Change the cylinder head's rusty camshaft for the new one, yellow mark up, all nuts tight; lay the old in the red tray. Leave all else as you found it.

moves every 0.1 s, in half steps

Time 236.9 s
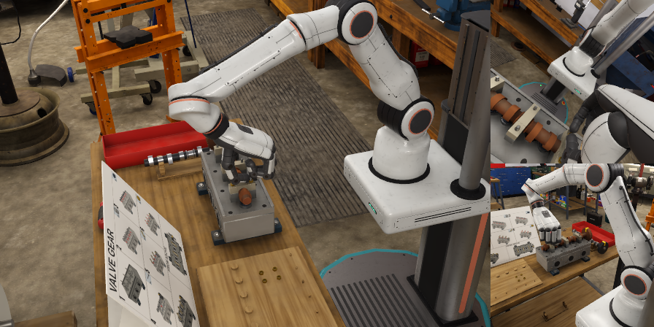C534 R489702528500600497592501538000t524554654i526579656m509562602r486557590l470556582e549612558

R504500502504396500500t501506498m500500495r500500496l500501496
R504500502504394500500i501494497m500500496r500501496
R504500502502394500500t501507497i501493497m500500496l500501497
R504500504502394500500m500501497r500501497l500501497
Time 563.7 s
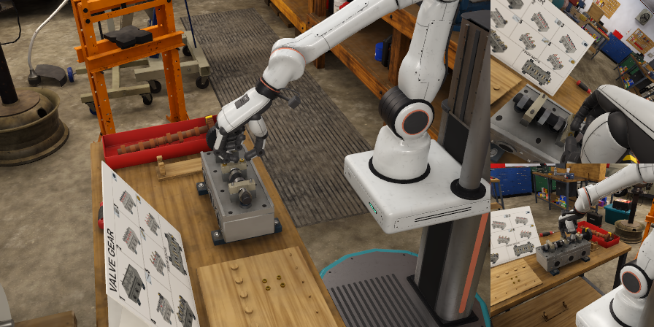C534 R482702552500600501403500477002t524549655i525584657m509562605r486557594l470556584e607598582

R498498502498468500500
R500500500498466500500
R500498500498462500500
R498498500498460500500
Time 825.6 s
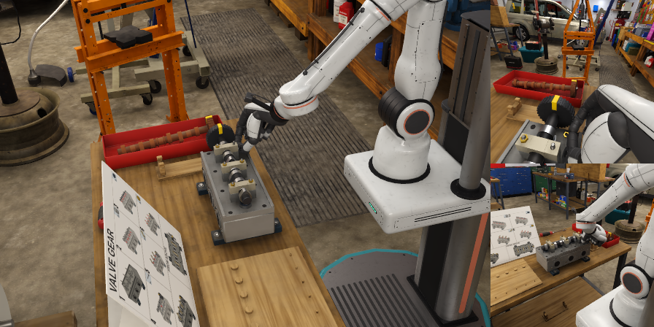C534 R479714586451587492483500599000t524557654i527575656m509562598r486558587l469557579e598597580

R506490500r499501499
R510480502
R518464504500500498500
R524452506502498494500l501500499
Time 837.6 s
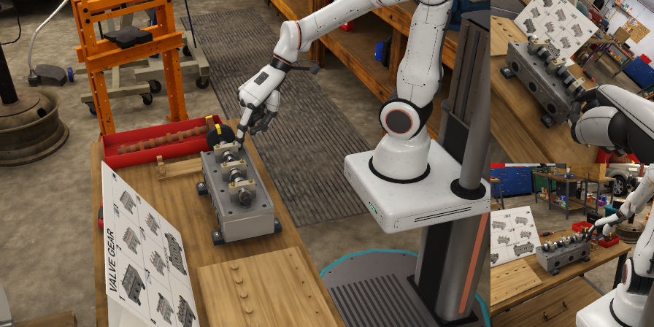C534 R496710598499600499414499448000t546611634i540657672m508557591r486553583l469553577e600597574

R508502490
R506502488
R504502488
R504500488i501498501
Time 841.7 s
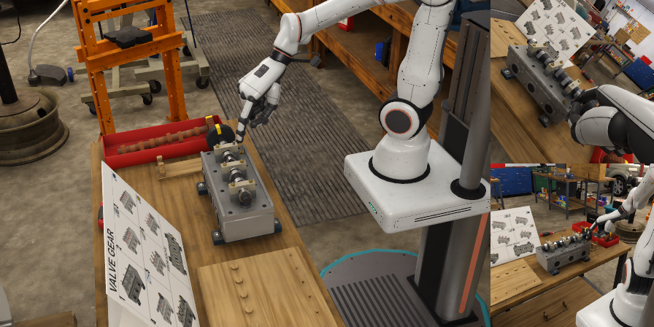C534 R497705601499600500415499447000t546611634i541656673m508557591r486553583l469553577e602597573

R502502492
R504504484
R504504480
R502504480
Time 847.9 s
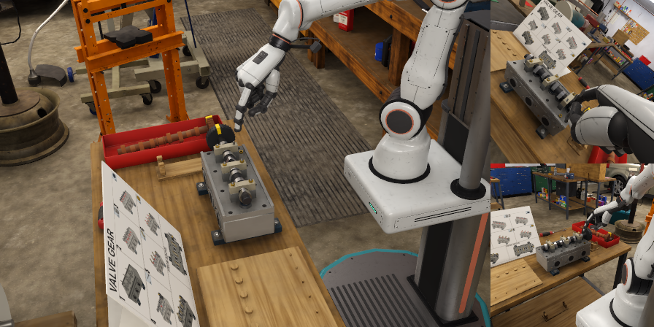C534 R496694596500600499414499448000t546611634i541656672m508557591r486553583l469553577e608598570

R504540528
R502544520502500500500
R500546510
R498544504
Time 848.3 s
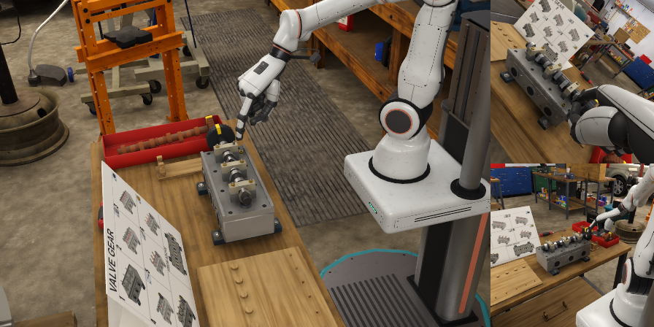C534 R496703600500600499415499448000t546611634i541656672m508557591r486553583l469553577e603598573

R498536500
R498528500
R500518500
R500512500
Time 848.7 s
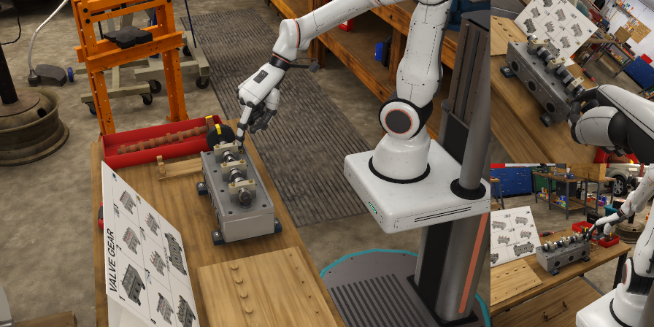C534 R496709600500600500415500448000t546611634i541656672m508557591r486553583l469553577e600597575

hold
hold
hold
R502500498
R502502496
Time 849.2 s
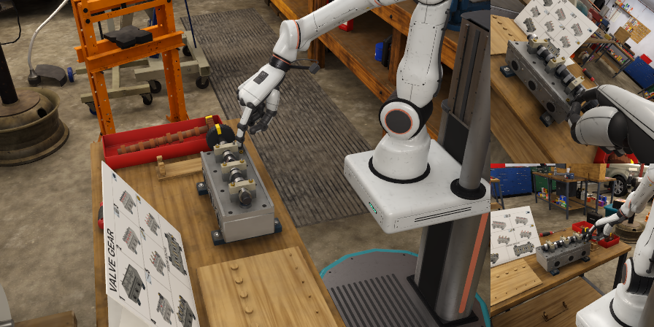C534 R496710600500600500414499448000t546611634i541656672m508557591r486553583l469553577e599597575

R502502494
R502502492
R504500492
R504500492
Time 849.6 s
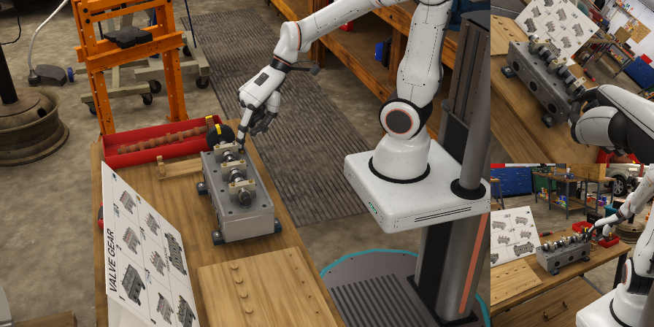C534 R497710598500600500414500448000t546611634i541656672m508557591r486553583l469553577e600597574

R502500492
R502500492
R502498492
R502498492
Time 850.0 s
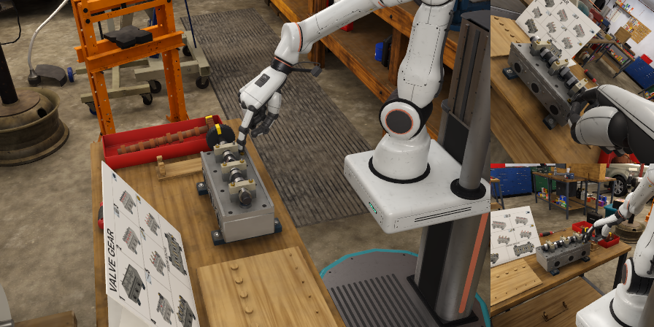C534 R497710597500600500414499448000t546611634i541656672m508557591r486553583l469553577e602597574

R502500492
R502500492
R502500492
R502500492
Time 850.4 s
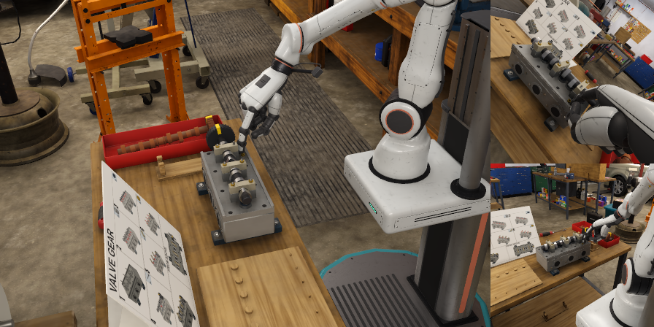C534 R497710595500600500414500448000t546611634i541656672m508557591r486553583l469553577e603597573

R502500492
R502498492
R504498492
R504498494
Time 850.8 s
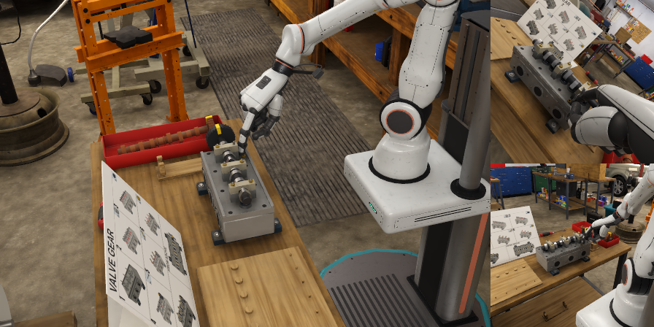C534 R498710593500600500415500448000t546611634i541656672m508557591r486553583l469553577e604598573

R502500496
R500500498
hold
hold
R500492502
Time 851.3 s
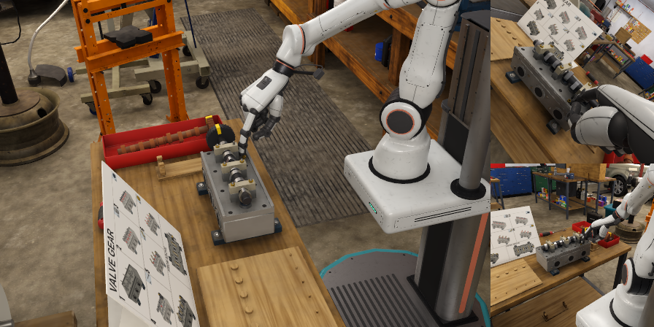C534 R498710592500600500414499448000t546611634i541656672m508557591r486553583l469553577e605598573

R500484502
R500472502
R502460502
R502446500
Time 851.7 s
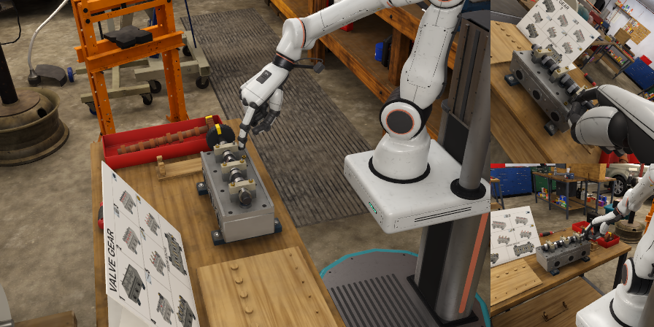C534 R498704593499600500415499448000t546611634i541656672m508557591r486553583l469553577e607598571

R502438498
R490438492
R474444486
R464458484
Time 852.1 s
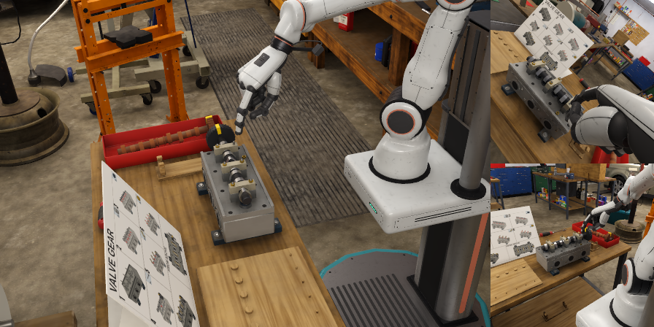C534 R496691591499600500415499448000t546611634i541656672m508557591r486553583l469553577e611599570

R464470486
R478482490
R492492496
hold
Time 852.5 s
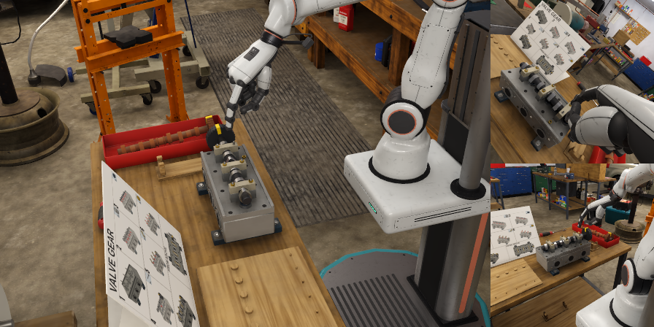C534 R491687589500600500415500448000t546611634i541656672m508557591r486553583l469553577e609598572

hold
Ri499500500
Rt500491512i496499501m500500501
Rt496464533i490497502m501501505r500501502
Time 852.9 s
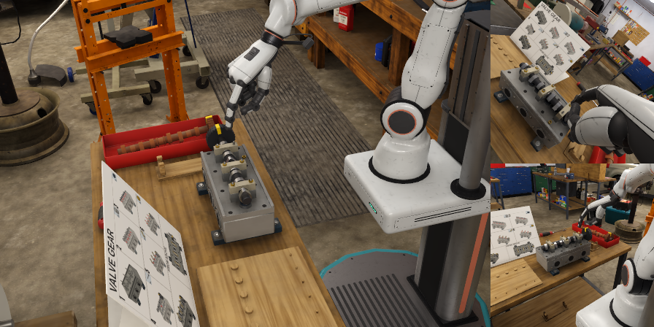C534 R491687589500600500415499448000t546607640i539656673m508557591r486553583l469553577e609598572

Rt487411545i487492504m501501508r500500502l501501502
Rt483399532i490495503m501504511r500502507l501500502
Rt482420512i490496502m500504510l501501505
Rt486455497r500501504
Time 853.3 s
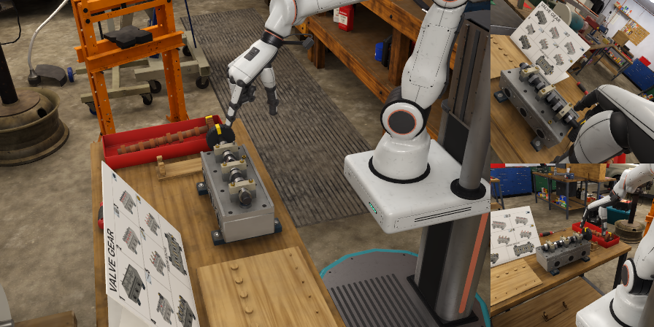C534 R491687589500600500415499448082t527502680i524650676m509561604r486555590l470554581e609598572

Rt492478495r500501502
Rt496487496r500501502l500501502
hold
R500500500500504500500t499503500i499491502r500502503l500501502
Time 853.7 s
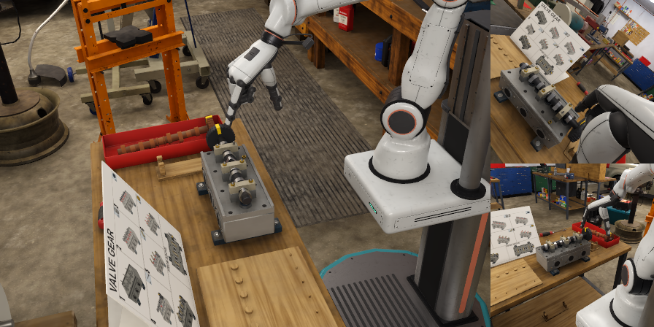C534 R491687589500600500414499448098t521486675i522649676m508562605r486556592l469555584e609598572

R498502494500522500500t500510501i500485502
R494504488500542500500t500516501i500483501
R494504486500548500500t500514500i500488500
R494502486502546502500t500512500i500489500
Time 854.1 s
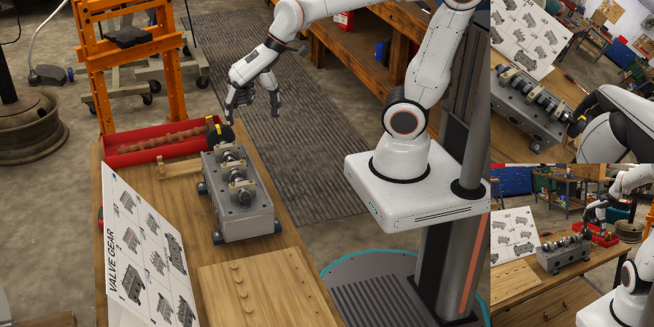C534 R490688587501600499403501476071t521503676i521629678m508562605r486557594l469555585e615600572

R494502486502542502500t500512500i500487500
R494500488502540502500t500514500i500488500
R494502490500538502500t500512500i500488497
R494502488500536502500t500509498i500488488
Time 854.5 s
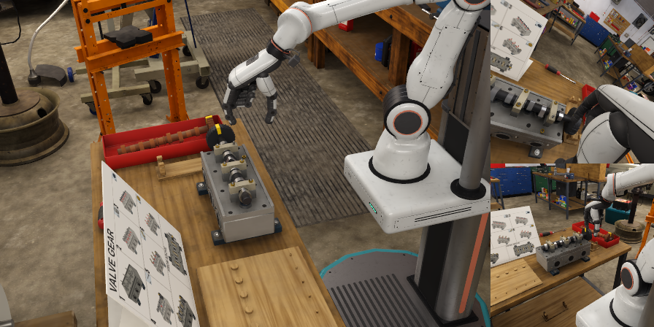C534 R488689584500600499400500506048t521518676i522613676m508562605r486557594l469555585e621601574

R494504488502536500500t500509492i501488482
R494502488502536500500t501510484i502489482
R494502488502538500500t501508485i502490490
R494504486502542500500t500503491i501490496
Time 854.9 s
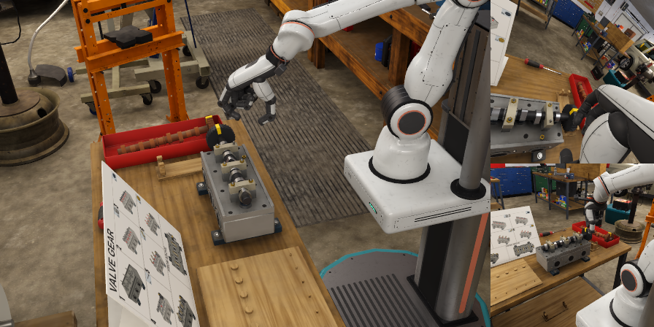C534 R487690582500600499406500535028t523529661i524598657m508562605r486557594l469555585e621601579

R492504486502546500500t501506492i501490499
R492506484502552500500t502511494i502488500
R492510480502564500500i501495500
R494514476502570498500t501508499i500495500
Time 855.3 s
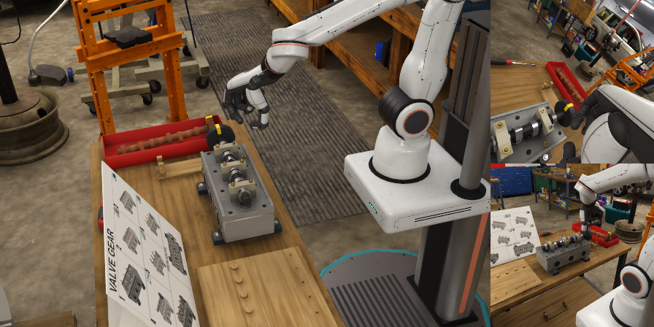C534 R486691578499600499430500571013t524539654i525587657m508561605r486557594l469555585e611599583

R498518474500574498500t500506500i500497500
R502520476500566498500t500508500
R502514486500536498500t500498500i500498500
R502506496500510496500t500499499i500496498m500500498r500500497l501501498
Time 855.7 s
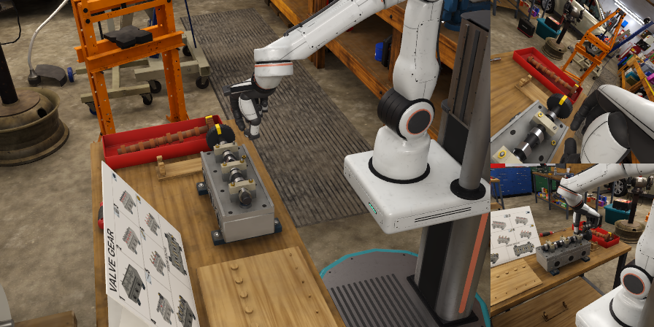C534 R486694574498600500461500592008t524544655i525585657m509561605r486557594l469555585e596597580

Rt500501500i500499500m500501501r499500500l501500500
R502500502500500498500t500506500i500499500
Rt500506500r500500501
Rt500502499i500498499m500500499l500500499
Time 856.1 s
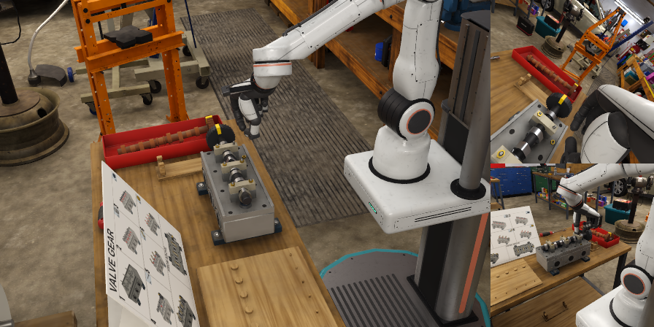C534 R486694574500600500461500592003t524548654i525584657m509562605r486557594l470555585e595597580

R500504500t500502500i500499500m500500501l501500500
R500512502i500497499m500500499r500500499l500500499
R502520502t500500501i501500500m499500501r500500501l500500501
R502522502t500501500
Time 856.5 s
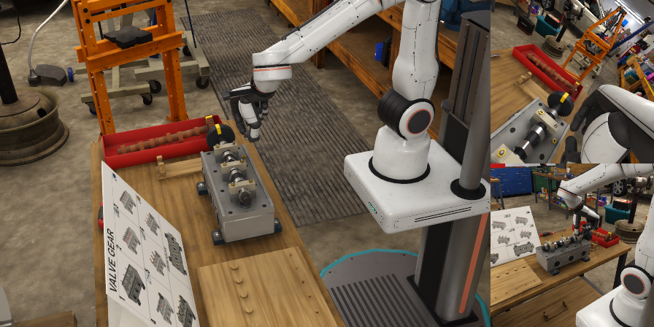C534 R486698574500600500461500592001t524549655i526583656m508562605r486557594l470555584e594597579

R502522500i500501500r500500501
R500520500
R500516502
R500508502
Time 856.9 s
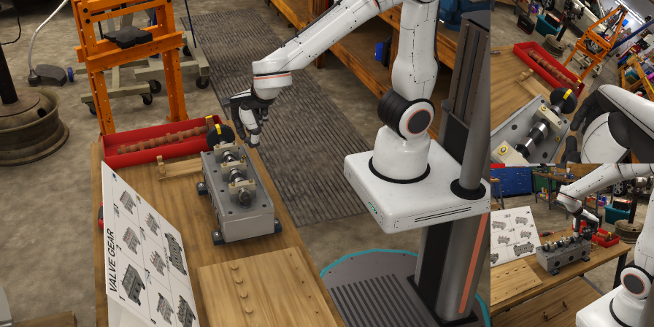C534 R486702574500600500462500592001t524550654i526584657m508562605r486557594l470555585e592597579

hold
R502500500
hold
hold
R498504502i501500500
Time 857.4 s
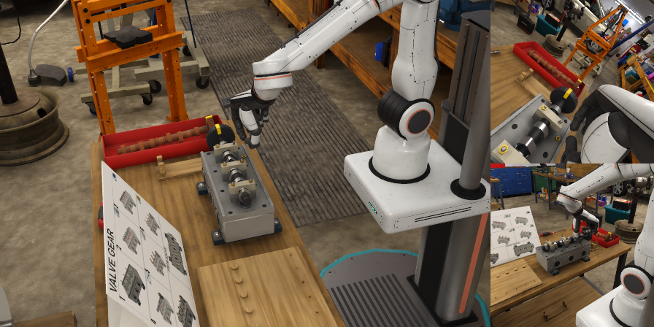C534 R486702574500600500461500592001t524550654i526584657m508562605r486557594l470555585e592597579

R498508502
R500510500
R500508500
R500510502i499500500
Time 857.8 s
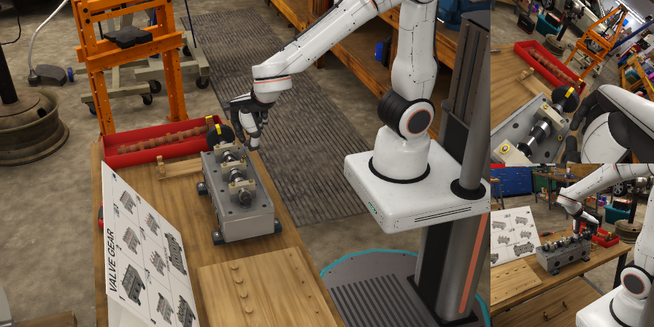C534 R486704574500600500461500592001t524550654i527584657m508562605r486557594l470555585e591597578

R498510502
R498510500
R498508500
R500508502
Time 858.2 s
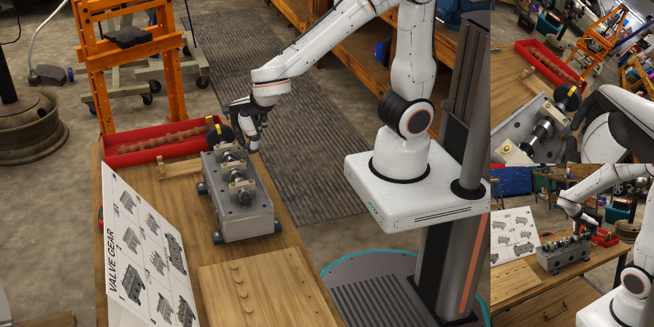C534 R485706574500600500461500592001t524550654i526584657m508562605r486557594l470555585e589597577

R500508502
R500510502
R500510500
R498510500
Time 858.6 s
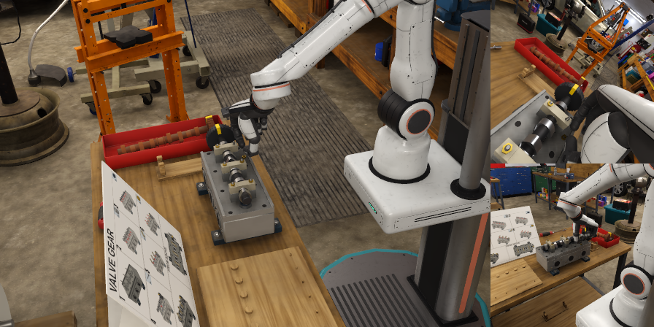C534 R485709574500600500461500592001t524550654i526584657m508562605r486557594l470555585e588597577

R498508500
R500508502
R500510500
R498510500
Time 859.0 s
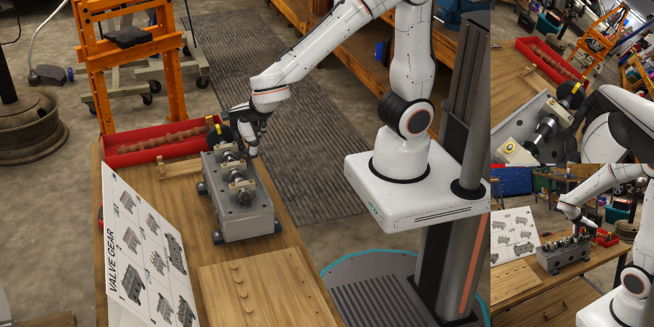C534 R484711574500600500462500592001t524550654i526584657m508562605r486557594l470555585e587597577

R498508500
R500508500
R500510500
R500510502
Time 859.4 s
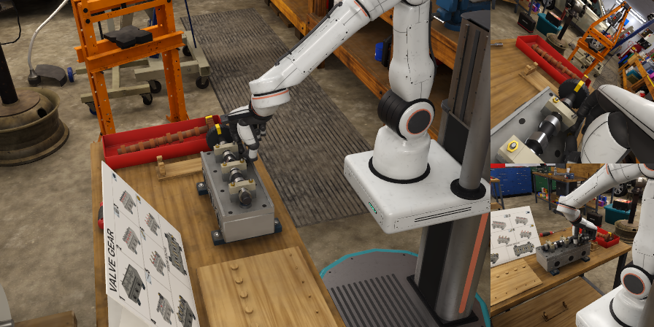C534 R484713574500600500462500592001t524550654i526584657m508562605r486557594l470555585e585597576

R500506502
R502498500
Rt500499501
hold
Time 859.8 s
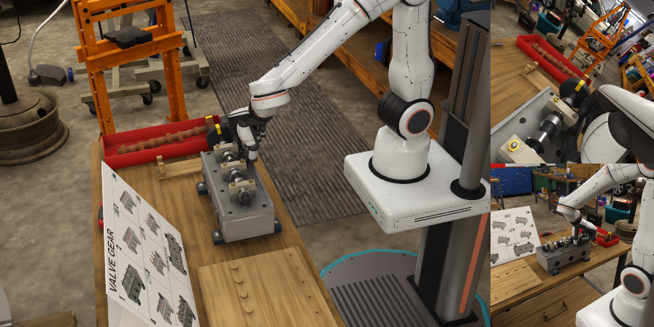C534 R484714574500600500462500592001t524550654i526584657m508562605r486557594l470555585e585597576

R500500502i501500500
hold
hold
hold
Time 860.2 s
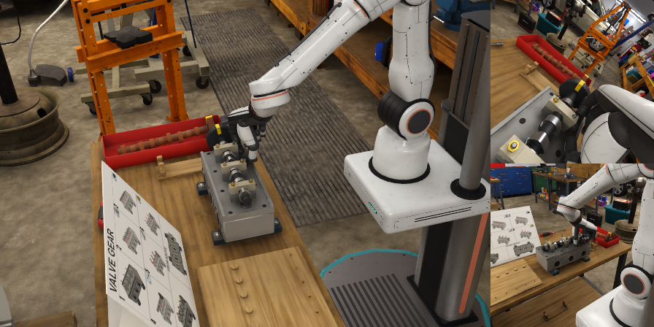C534 R484713574500600500461500592001t524550655i527584657m508562605r486557594l470555585e585597576

R502500502500508500500i499500500
R500502502500520498500
R500504500500518498500
R500504500500508500500i499500500m501500500
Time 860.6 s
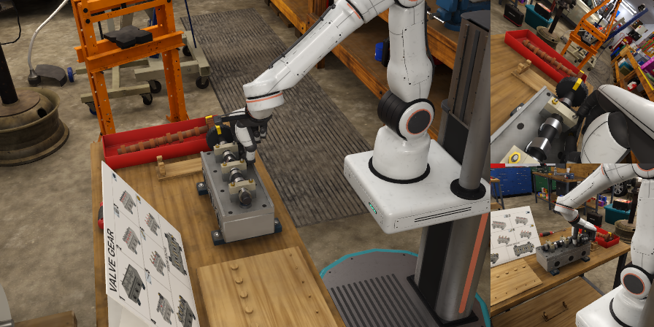C534 R484714574501600500471500596002t524549655i526584657m508562605r486557594l470555585e582598575

hold
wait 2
Rt500501500i500499500
Rt500505499i500495500
Rt500505500
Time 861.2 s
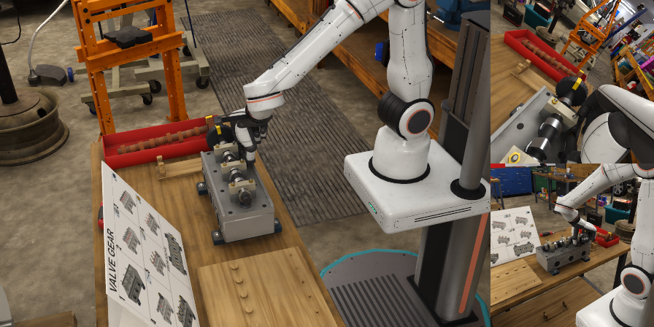C534 R484714574500600500471500596000t524552655i526581657m509562605r486557594l470555585e581598575

Rt500505500i501495500
Rt500503500i501495500
Rt500499500i500499500
Rt500501498i500498498m500500498r500500498l501500498
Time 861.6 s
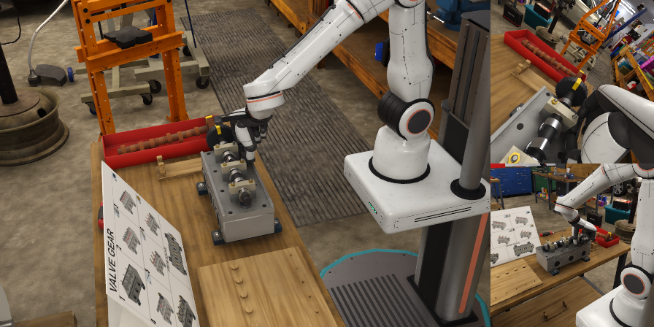C534 R484714574500600500471500596000t524554655i526579657m509561605r486557594l470555585e582598575

Rm500500496r500500496l501500496
Rt500503499i500497499m500500495r500500496
Rm500500496r500500496l501500496
Rm500500496r500501496l500501497
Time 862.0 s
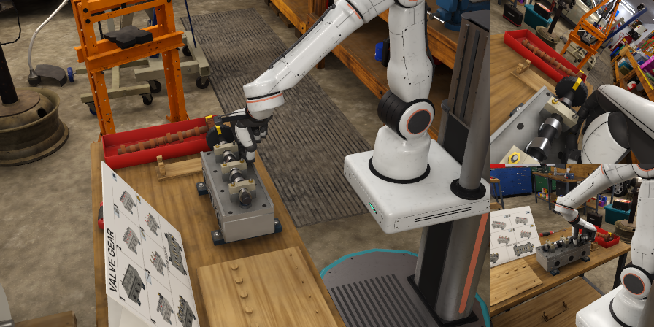C534 R484714574500600500471500596000t524553655i526578657m509562600r486557589l470555580e581598575

hold
hold
R500492502
R500482502
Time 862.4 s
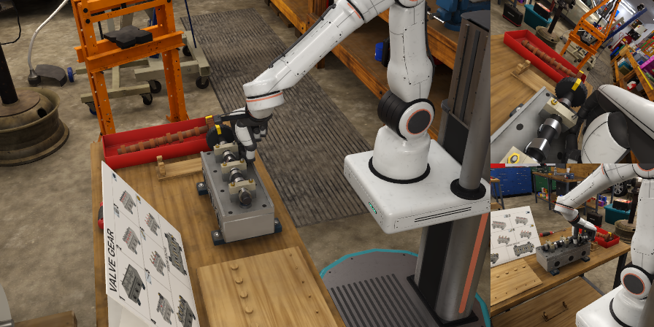C534 R484713574500600500471500596000t524554655i526578657m509562598r486558587l470556579e582598575

R502470500
R504462500
R504458502
R502458502500498500500
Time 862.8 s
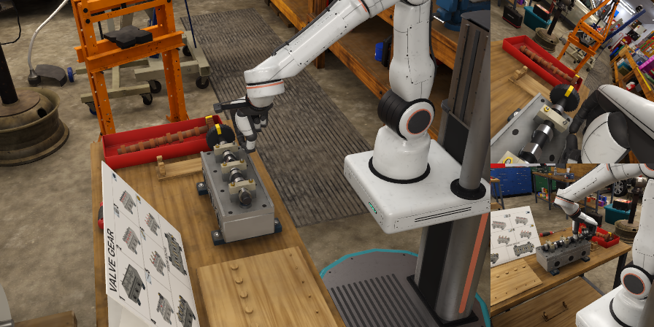C534 R484705574500600500471500596000t524554655i526578657m509562598r486558587l470556579e586597576

R500458502500488500500
R496456502500474500500
R488460502500456498500
R484466502500438498500
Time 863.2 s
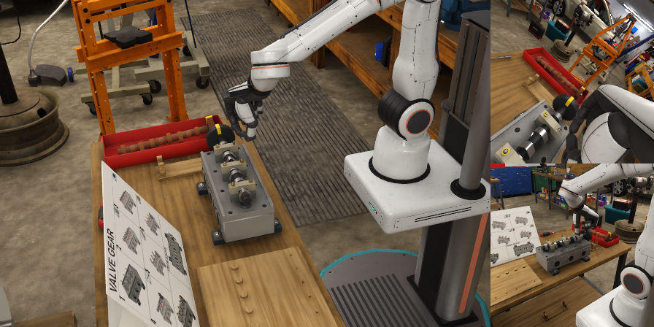C534 R482696574501600500448501585000t524553655i526578657m509562598r486558587l470556579e594597579

R486478502498426500500
R490490502498420502500
R492498502498426502500
R494500500498436504500
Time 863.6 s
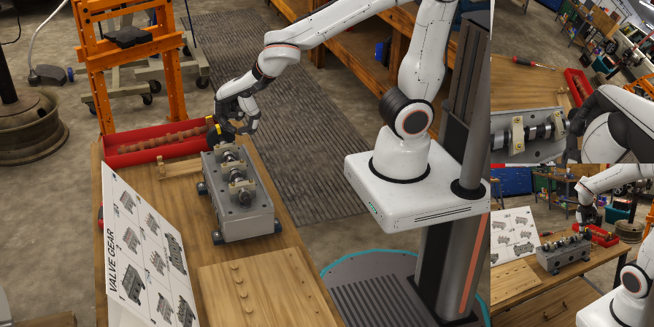C534 R480694574502600500410502544000t524554655i526578657m509562598r486558587l470556579e606598581

R494498500498446504500
R494498502498452504500
R494498502498458502500
R494500502498462502500
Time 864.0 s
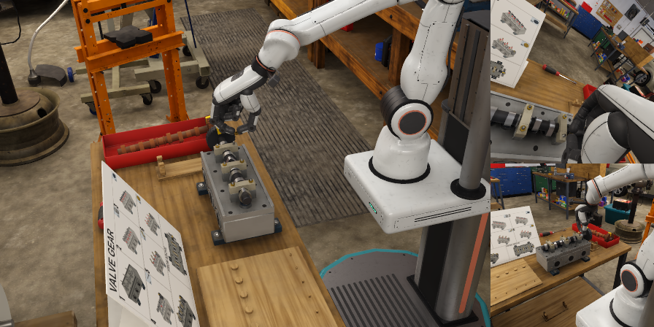C534 R479694574501600501400501509000t524554655i526578657m509562598r486558587l470556579e610598580

R494500502498462502500
R496500502498462500500
R494500500498462500500
R494500498496462500500
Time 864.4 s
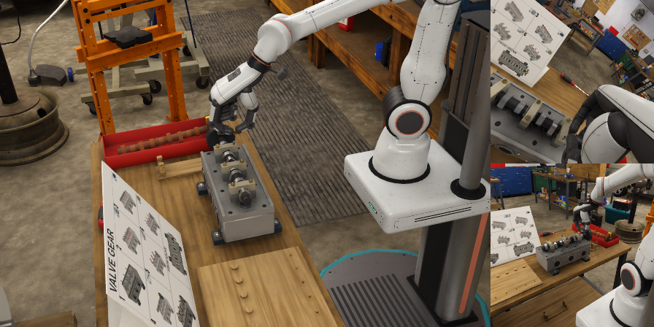C534 R477694574501600501402501479000t524554655i526578657m509562598r486558587l470556579e607598578

R494500500496458500500
R496500500498454500500
R496500500498450500500
R496502498498444500500
